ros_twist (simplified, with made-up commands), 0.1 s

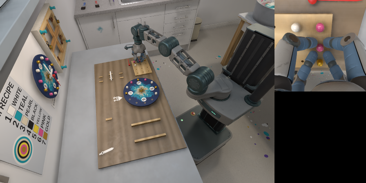R 320 -577 42, 0 0 -100, -89 -46 0, 24, tips 0 -21 157, 22 0 157, 0 22 157, -21 0 157. Base. Camera 786 300 839, -27 -57 -77, -87 50 -6

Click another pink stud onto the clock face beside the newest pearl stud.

twist: {linear: {x: 0.000, y: 0.000, z: 0.000}, angular: {x: 0.00, y: 0.00, z: 0.00}}
gripper: {position: 0.025}
thumb: {thumb_x: 0.000, thumb_y: -0.010, thumb_z: 0.000}
index: {index_x: 0.000, index_y: 0.000, index_z: 0.000}
middle: {middle_x: 0.000, middle_y: 0.000, middle_z: 0.000}
ring: {ring_x: 0.000, ring_y: 0.000, ring_z: 0.000}
cmd_vel: {linear: {x: 0.000, y: 0.000}, angular: {z: 0.00}}
